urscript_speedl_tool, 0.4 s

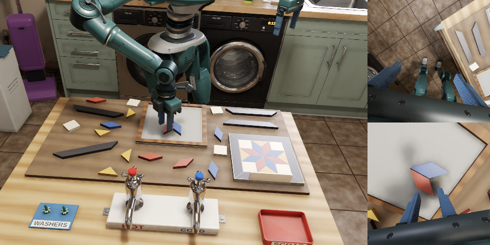R -27 688 872, 0 100 0, 65 0 -76, 35. L 423 436 1193, 0 100 0, -72 0 -69, 110. Base. Camera 1546, 3 61 79, 100 -5 0

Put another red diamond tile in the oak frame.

speedl(in_tool([-0.162, 0.093, -0.002, 0.02, -0.02, 0.38]), a=5) # right
rq_move(159) # right
speedl(in_tool([0.000, 0.000, 0.000, 0.00, 0.00, 0.00]), a=5) # left
rq_move(0) # left
set_base([0.000, 0.000, 0.000])
